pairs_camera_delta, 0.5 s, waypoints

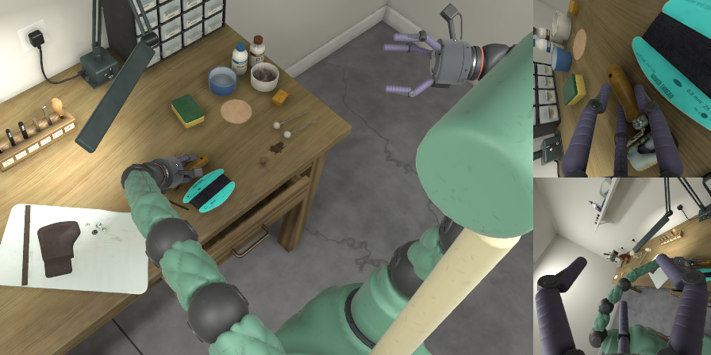R 227 -226 1111, -100 -7 2, 5 -53 85, 102. L -217 -32 1650, 40 -16 90, 48 88 -6, 40. Camera 1525, 9 -56 -83

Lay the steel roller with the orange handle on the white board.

R: position x=+0 y=+0 z=+0 rotation rx=+0.1 ry=+0.0 rz=+0.0 | L: position x=+2 y=+1 z=+3 rotation rx=+0.3 ry=-0.2 rz=+0.1 grip=-40
